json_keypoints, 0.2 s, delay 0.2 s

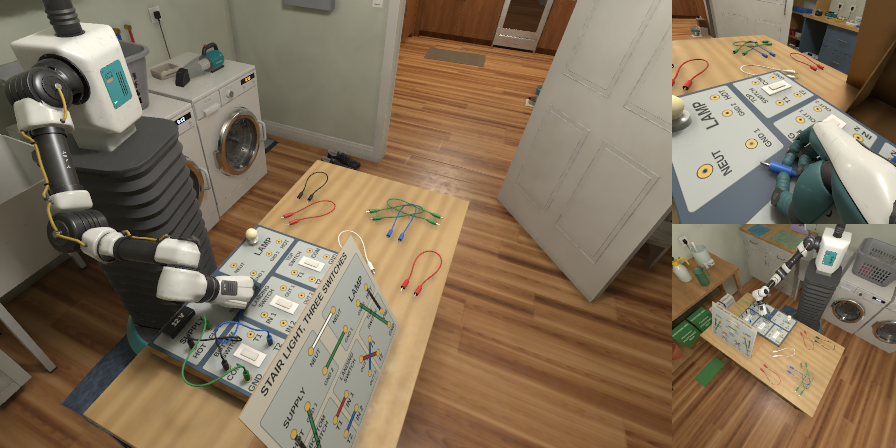R 502 -350 36, -13 44 -89, 96 27 -1, 0, tips 18 36 105, 19 57 107, 7 44 65, -10 41 58, -21 40 53. Base. Camera 821 -905 830, -10 73 -67, 99 16 3
{"arm": {"points": [517.6, -403.1, 142.9, 492.6, -352.6, 36.5, 511.9, -347.2, 36.4], "thumb": [18.0, 35.6, 105.3], "index": [18.6, 57.2, 106.8], "middle": [6.7, 43.6, 65.3], "ring": [-9.6, 40.6, 57.7], "little": [-21.3, 40.1, 52.7]}, "base": [0.0, 0.0, 0.000]}

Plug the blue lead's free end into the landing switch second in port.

{"arm": {"points": [526.5, -397.1, 191.7, 503.6, -350.8, 82.9, 522.8, -345.3, 83.1], "thumb": [18.0, 41.6, 102.3], "index": [19.5, 49.2, 103.9], "middle": [6.7, 44.6, 63.3], "ring": [-9.6, 41.6, 55.7], "little": [-21.4, 41.3, 50.3]}, "base": [-0.1, 0.0, 0.000]}
